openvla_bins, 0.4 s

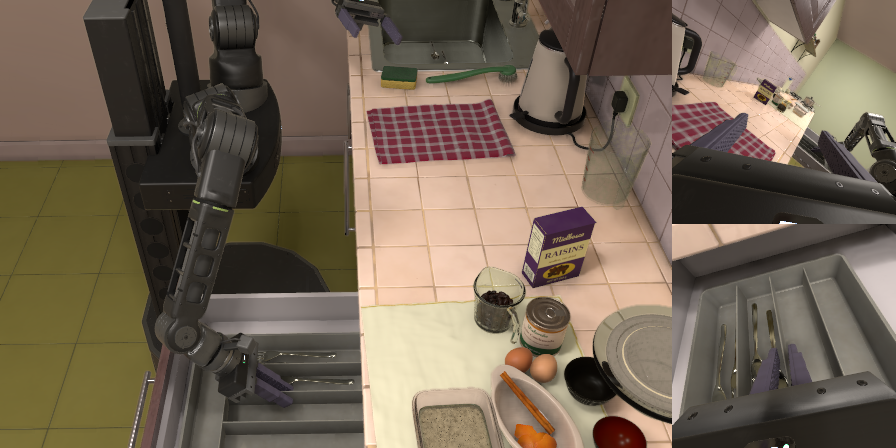R -98 325 1363, 66 55 52, 1 68 -73, 16. L 99 -462 1750, 33 68 -65, -88 -3 -47, 110. Camera 1946, -2 -74 -67

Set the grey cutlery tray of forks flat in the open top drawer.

124 116 117 128 128 128 139 128 128 128 128 128 128 255
